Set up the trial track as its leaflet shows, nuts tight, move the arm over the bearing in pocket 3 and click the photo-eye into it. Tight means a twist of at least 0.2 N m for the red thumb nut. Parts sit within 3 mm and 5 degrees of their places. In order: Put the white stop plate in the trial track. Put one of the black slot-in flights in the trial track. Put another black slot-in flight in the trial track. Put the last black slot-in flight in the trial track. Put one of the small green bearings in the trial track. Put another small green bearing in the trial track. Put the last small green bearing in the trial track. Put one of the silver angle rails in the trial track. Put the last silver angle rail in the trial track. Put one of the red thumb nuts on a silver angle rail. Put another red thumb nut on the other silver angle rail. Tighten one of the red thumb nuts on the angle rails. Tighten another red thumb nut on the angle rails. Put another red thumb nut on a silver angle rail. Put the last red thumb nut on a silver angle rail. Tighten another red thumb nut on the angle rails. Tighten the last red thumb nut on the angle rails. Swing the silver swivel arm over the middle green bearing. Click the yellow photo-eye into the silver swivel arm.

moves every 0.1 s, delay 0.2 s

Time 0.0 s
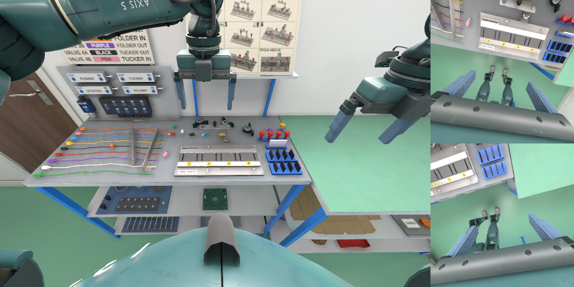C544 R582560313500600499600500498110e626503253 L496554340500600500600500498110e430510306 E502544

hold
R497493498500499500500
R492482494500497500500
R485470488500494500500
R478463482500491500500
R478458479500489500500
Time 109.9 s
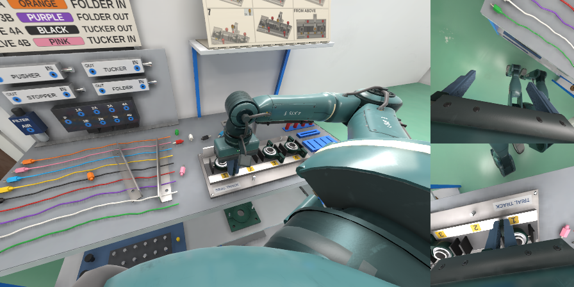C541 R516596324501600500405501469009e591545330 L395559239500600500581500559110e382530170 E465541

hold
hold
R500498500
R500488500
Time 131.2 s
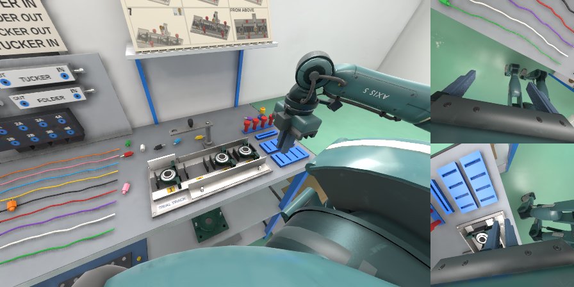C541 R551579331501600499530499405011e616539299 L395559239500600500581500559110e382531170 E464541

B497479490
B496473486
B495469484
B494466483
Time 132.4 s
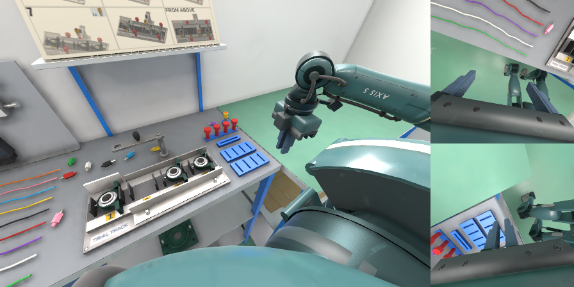C541 R551579331501600499530499405011e617539299 L395559239500600500581500559110e382531170 E465541

hold
B500499500 E507500
E529500
E562500
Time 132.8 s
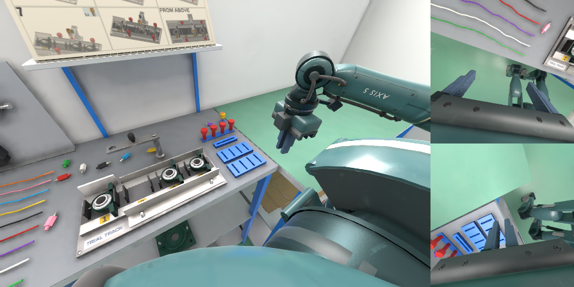C541 R551579331501600499530499405011e617539299 L395559239500600500581500559110e383531170 E465541

E594500
E612500
E609500
E585500
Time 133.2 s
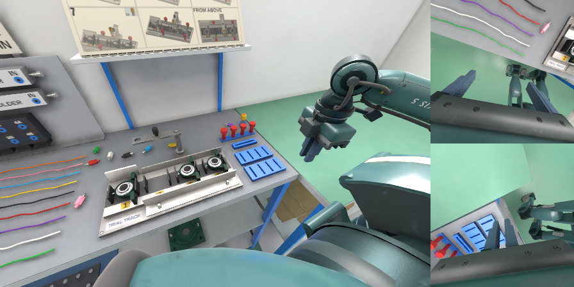C541 R570579320501600499511499401011e628539275 L399559260500600500591500542110e373531195 E476541

hold
hold
hold
hold
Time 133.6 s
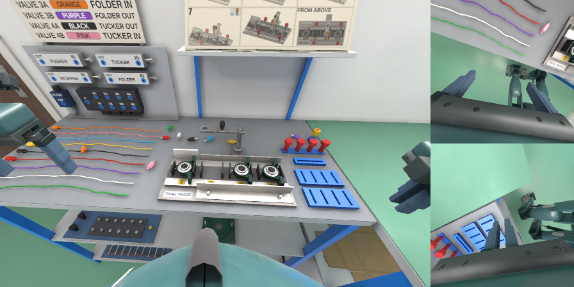C541 R600579287500600499472499404011e636539224 L419559297500600500600500504110e370531247 E498541

hold
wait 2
R497498509500497500505
R493496519500494500500
R488500533500490500500
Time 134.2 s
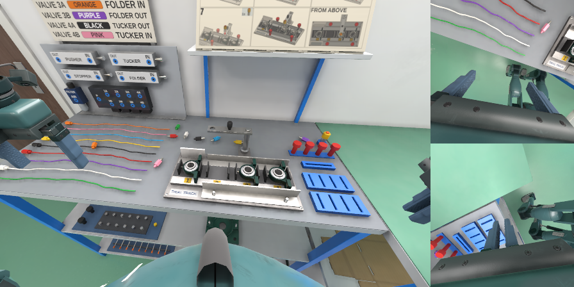C541 R602579284500600499470499405011e636539220 L421559300500600500600500502110e370531251 E500541

R485505542500487500504
R482508548500485500500
R482508548500485500503
R482508548500485500500
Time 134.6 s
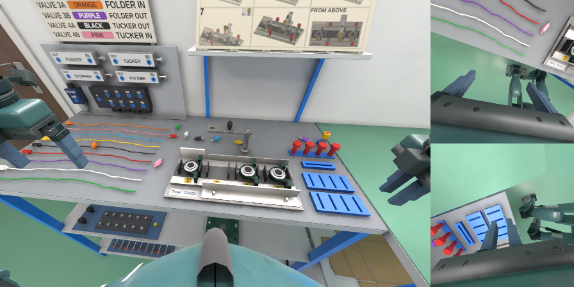C541 R597579297500600499483499402020e638539236 L421559300500600500600500502110e370531251 E500541

R482509548501485500503
R482508548501485500500e485504547
R482508548501485500504e482502545
R483508548501485500500
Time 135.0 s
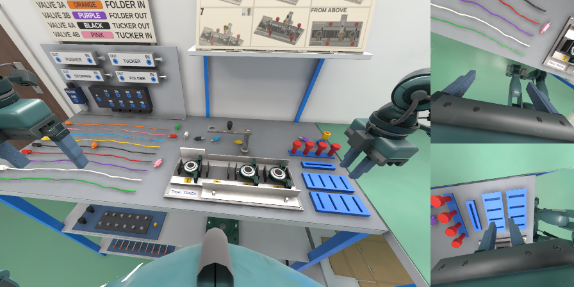C541 R589582317500600498504498400026e634542259 L421559300500600500600500502110e370531251 E500541

R483508549501485500503
R483508548501485500500
R483508545500486500500
R487507537500489500500
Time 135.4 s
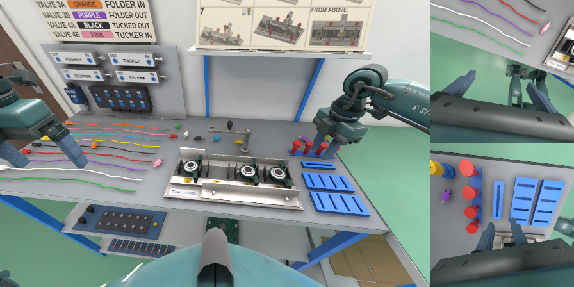C541 R582586337500600498525498403033e625543277 L421559300500600500600500502110e371531251 E500541

R491505527501492500500
R496503515501495500500
R499501505501498500504
hold
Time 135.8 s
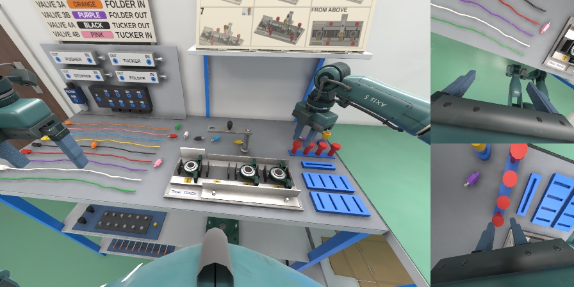C541 R576589352500600498541498409033e615544290 L421559300500600500600500502110e371531251 E500541

hold
hold
hold
R501505500 L500500500500479500500
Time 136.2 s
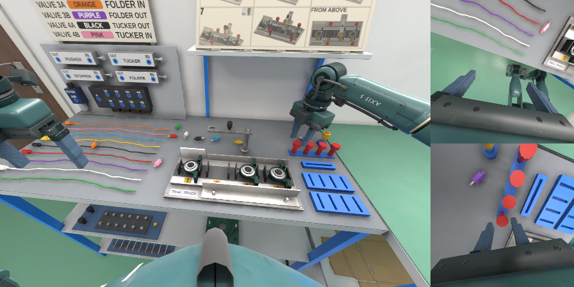C541 R575589353500600499543499410037e614544290 L421559300500600500600500502110e371531251 E500541

R502510500500501500500 L500500500500457500500
R501512500500501499503 L500500500500447500500
R500511500500501500462 L500500500500447500500
R499506500500500500500 L500500500500447500500
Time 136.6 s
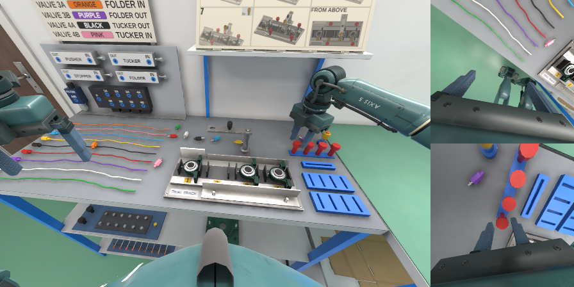C541 R576592353501600499542499409037e614545290 L421559300500600500592500539110e370531251 E500541

R500501499 L500500500500447500500e501496499
R497490498500498500500 L500500500500447500500
R492482495500496500500 L500500500500447500500
R478479487500490500500 L500500499499446500500
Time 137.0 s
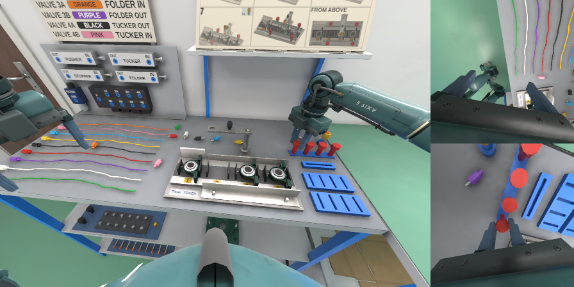C541 R576593353501600499542499409026e614546290 L421559300500600500539500592110e370530251 E500541

R464481478500483500500 L499500499500446500500
R459484476500480500500 L500500500500447501500
R460486476499481501500 L500500501500447500500
R459485475499481501500 L500500501500446500500e500496498
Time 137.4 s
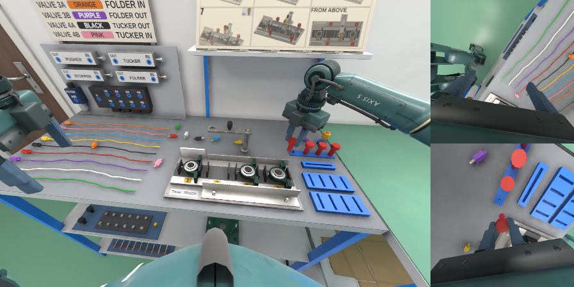C541 R566586347501600500557499418026e614544291 L421559300500600500464500593110e371530251 E500541

R460486475499480500500e489491511 L500500500500447500500
R459485475500480500500e486482511 L500500499500447500500
R460486476500481500500e484482512 L500500500500447500500
R459486476500481500500e480486514 L500500500500447501500
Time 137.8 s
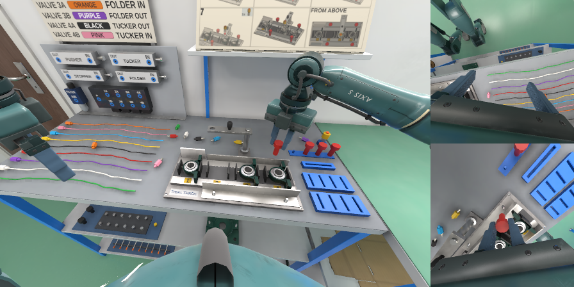C541 R549580337501600499578499437026e610541295 L421559300500600500409500542110e371529250 E500541

R460488476499480500500e479482513 L500500500500447501500
R460491476499480501500e477484513 L500500500500447500500
R460495476500481501500e476490513 L500500500500447500500
R462500477500481500500 L500500500500447500500
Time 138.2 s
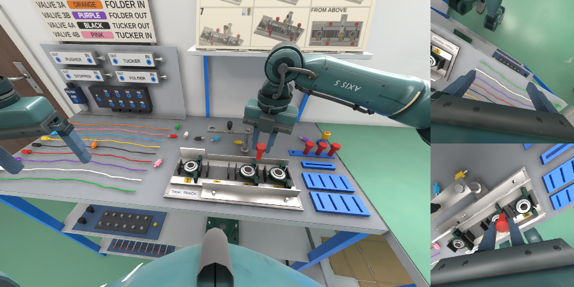C541 R532574326502600499592498462026e602534300 L421559300500600500406500467110e371529250 E500541

R463505478500480500500 L500500500500446500500
R463509478500480500500 L500500500500446500500
R464511478500481501500 L500500500500450500500
R466513479500481501500 L500500500500468500500
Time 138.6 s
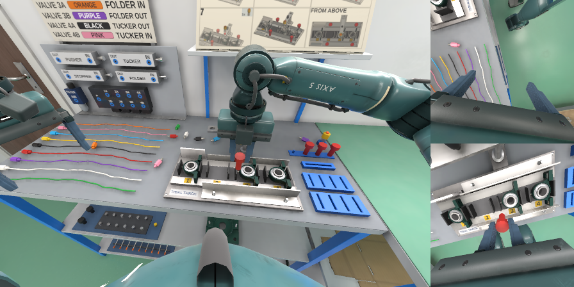C541 R516575317502600500599498489026e591532306 L421559300500600500455500411110e371529250 E500541

R471515483499483500500 L500500500500488500500
R480519488500489500500 L500500500
R489520494500495500500
R496514498 L500500500500500500500
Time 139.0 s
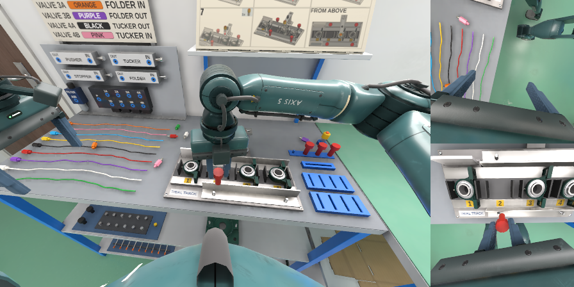C541 R504580309501600500599499513026e578534310 L421559300500600500492500400110e371529250 E500541

hold
R500500500
hold
R500500500
R500505500
